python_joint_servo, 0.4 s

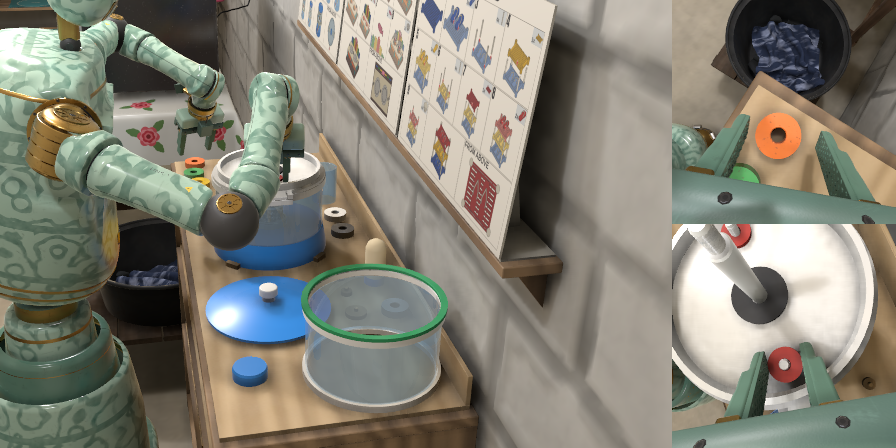R joints 81 38 -55 116 124 -111 -152, 468 -90 195, 7 42 -90, 99 -17 -1, 31. L joints 107 81 -114 127 110 -120 18, 350 448 60, -14 40 -91, 94 33 0, 64. Torso joints 241. Base. Camera 222 -1633 848, 21 87 -44, 97 -23 2
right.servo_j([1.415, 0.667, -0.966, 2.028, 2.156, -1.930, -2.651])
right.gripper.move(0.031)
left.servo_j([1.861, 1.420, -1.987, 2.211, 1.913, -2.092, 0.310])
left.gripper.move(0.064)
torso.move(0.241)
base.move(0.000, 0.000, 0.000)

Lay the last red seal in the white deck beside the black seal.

right.servo_j([1.399, 0.666, -0.967, 2.030, 2.139, -1.925, -2.657])
right.gripper.move(0.046)
